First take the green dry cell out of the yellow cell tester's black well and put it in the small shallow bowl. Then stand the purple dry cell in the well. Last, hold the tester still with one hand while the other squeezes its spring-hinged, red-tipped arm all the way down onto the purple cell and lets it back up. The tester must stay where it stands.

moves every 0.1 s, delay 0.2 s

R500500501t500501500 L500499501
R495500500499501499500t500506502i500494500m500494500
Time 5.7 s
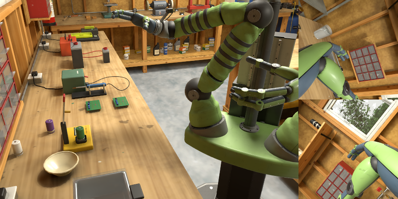C526 R484543509463489408413471539118t515472641i523610644m506610644e601537499 L556554395413494548548473584118t515527641i523390644m506390644e690529447

R487501498498502498500t500511502i500488500m500488500
R473502494496505495500t500511504i500488500m500488500
R458504490494508492500t500512501i500488500m500488500
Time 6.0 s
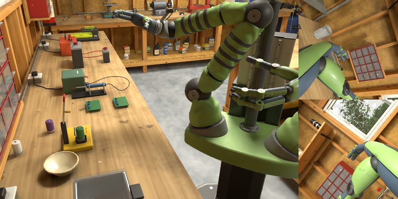C526 R484543509462488408413471539115t515476642i523606644m506607644e600536499 L556554395413494548548473584118t515527641i523390644m506390644e690529447

R446507487491511489500t500509499i500488500m500488500e477494485
R440509485489514487500t500505498i500488500m500488500e474495480
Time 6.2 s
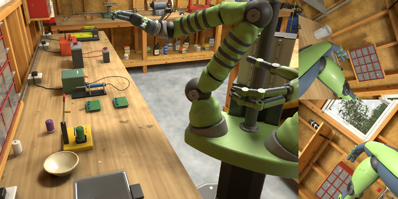C526 R479543509460488409413474542099t515484645i523597644m506598644e598535498 L556554395413494548548473584118t515527641i523390644m506390644e690529447

R440511484488515485500t500505500i500488500m500488500e476498476
R443513484489517484500t500506501i500495500m500490500
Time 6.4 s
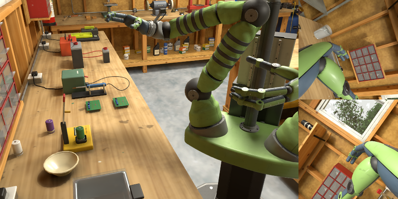C526 R470544507454486412414481548083t515491644i523589644m506590644e594534496 L556554395413494548548473584118t515527641i523390644m506390644e690530447

R449516483489517483500i500495500m500495500
R455518483490517483500t500507499i500496500m500497500
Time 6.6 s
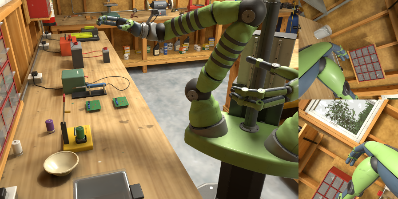C526 R460546505446484417417491556077t515490646i523582644m506582644e590534492 L556554395413494548548473584118t515527641i523390644m506390644e690530447

R463521483491516482500t500507501
R470524484494515480500
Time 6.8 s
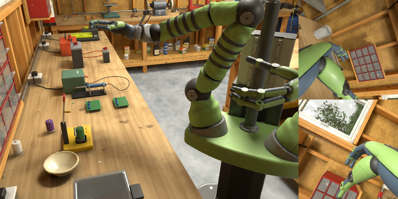C526 R450549502436485425424505565067t515497644i523579644m506579644e588535488 L556554395413494548548473584118t515527641i523390644m506390644e690530447

R479528485497512478500t500505501
R487531486500508477500t500502501i500498500m500499500
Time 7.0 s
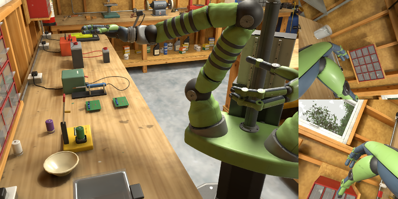C526 R445552500430487430428513569063t515500645i523578644m506578644e587535486 L556554395413494548548473584118t515527641i523390644m506390644e690530447

R495530488502504478500t500505501i500496499m500498499
R500525491504500481500t499500500i500499500m500499500
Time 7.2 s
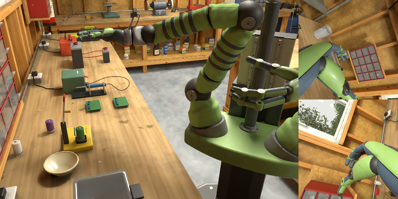C526 R441557498425495434435522573060t515503646i523577644m506578644e588535489 L556554395413494548548473584118t515527641i523390644m506390644e690530447

R502522493504498483500t500500499i500502500m500501500
R503519495505497485500t500499499
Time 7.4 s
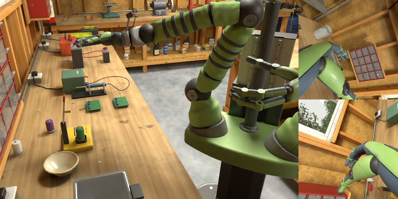C526 R440563495423506436440530574055t515505646i523575643m506576643e590532498 L556554395413494548548473584118t515527641i523390644m506390644e690530447

R503518496505496486500 L500500501
R504518496506496487500
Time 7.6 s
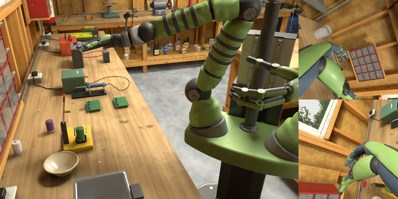C526 R441566495425512435442533574058t515504645i523577644m506577644e590530512 L556554395413494548548473584118t515527641i523390644m506390644e690530447

R504518495506495487500
R505522494507494486500
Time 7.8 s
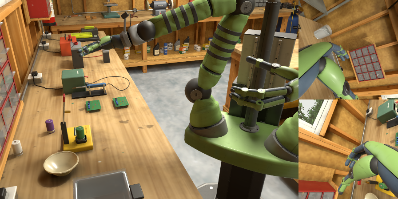C526 R442569494427520434443536574058t515505646i523577644m506578644e588528527 L556554395413494548548473584118t515527641i523390644m506390644e690530447

R506526492509492483500
R506531491511491481500
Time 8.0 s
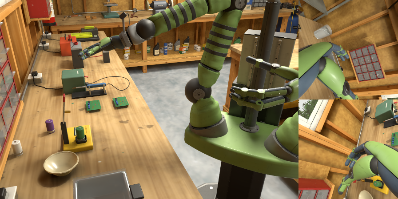C526 R442572493431527433443537574058t515505646i523577644m506578644e584528539 L556554395413494548548473584118t515527641i523390644m506390644e689530447

R507533489513490480500e460503539
R506536488514491481500
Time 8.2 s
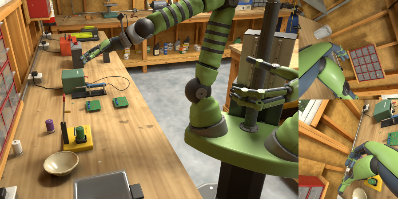C526 R443577492436535432444539573058t515505646i523577644m506578644e578529549 L556554395413494548548473584118t515527641i523390644m506390644e689530447

R506536487516491482500
R504538487518492485500
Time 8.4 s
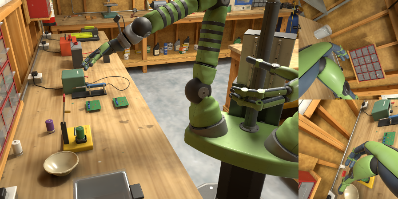C526 R445583490444547432444540573058t515505646i523577644m506578644e572529554 L556554395413494548548473584118t515527641i523390644m506390644e690530447

R502539487521493488500
R500540487523494492500
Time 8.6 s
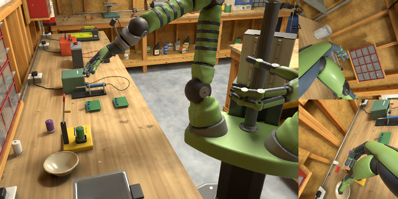C526 R446591488454560434445539574058t515505646i523577644m506578644e566529554 L556554395413494548548473584118t515527641i523390644m506390644e690530447

R498539486524496495500
R496537487525497499500
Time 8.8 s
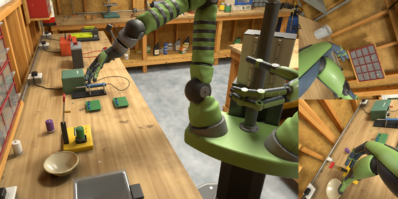C526 R447596486459568439445535576058t515505646i523577644m506578644e561528552 L556554395413494548548473584118t515527641i523390644m506390644e690530447

R495534488525497502500
R495532489524497504500
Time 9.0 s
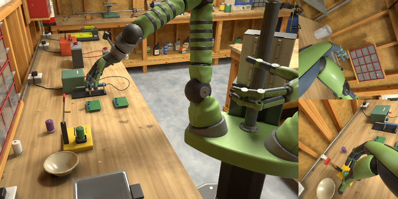C526 R446605484463578450443524579058t515505646i523577644m506578644e554527548 L556554395413494548548473584118t515527641i523390644m506390644e690530447

R494530490524497506500
R494529490524497508500
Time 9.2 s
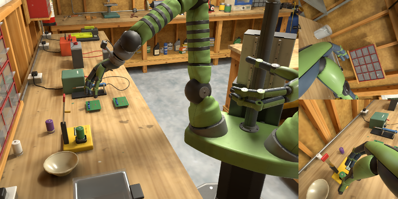C526 R446609484463583458442515580058t515505646i523577644m506578644e548526544 L556554395413494548548473584118t515527641i523390644m506390644e690530447

R493528491524497509500
R493526491523497509500
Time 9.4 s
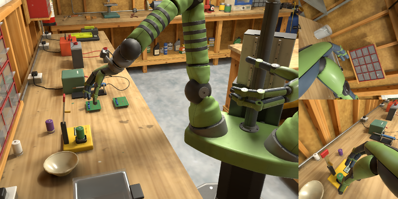C526 R444614482461587468441503580058t515505646i523577644m506578644e542526541 L556554395413494548548473584118t515527641i523390644m506390644e690530447

R493525492523496510500
R493524493522496510500
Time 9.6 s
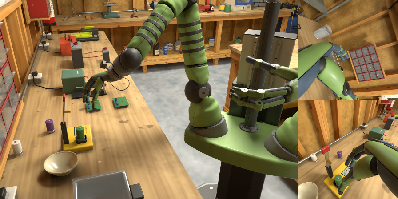C526 R443619482458588479439489579058t515505646i523577644m506578644e534527538 L556554395413494548548473584118t515527641i523390644m506390644e690530447

R494523494521495509500
R495519496518496508500
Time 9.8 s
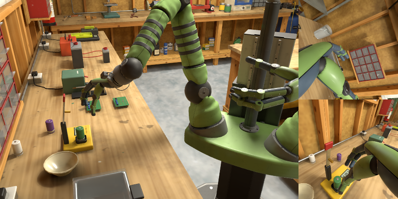C526 R442622481454588490439477576058t515505646i523577644m506578644e526529535 L556554395413494548548473584118t515527641i523390644m506390644e690530447

R497515497514497506500
R498509499509498504500
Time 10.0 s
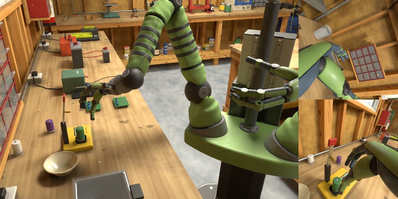C526 R440627480449586500438463569058t515505646i523577644m506578644e518532531 L556554395413494548548473584118t515527641i523390644m506390644e690530447

hold
R500501501
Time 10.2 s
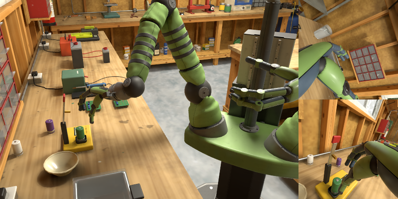C526 R439628480447585504438458567058t515505646i523577644m506578644e514534529 L556554395413494548548473584118t515527641i523390644m506390644e690530447

R501500501
hold
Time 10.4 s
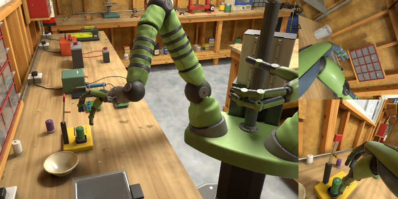C526 R439629480446584506438456565058t515505646i523577644m506578644e513534529 L556554395413494548548473584118t515527641i523390644m506390644e690530447

hold
hold
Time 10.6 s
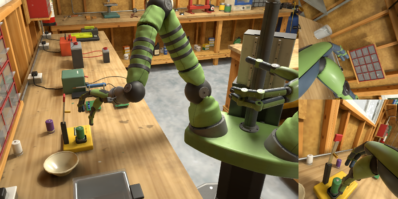C526 R439629480446584506438456565058t515505646i523577644m506578644e513534529 L556554395413494548548473584118t515527641i523390644m506390644e690530447

hold
R502499501
R502498502
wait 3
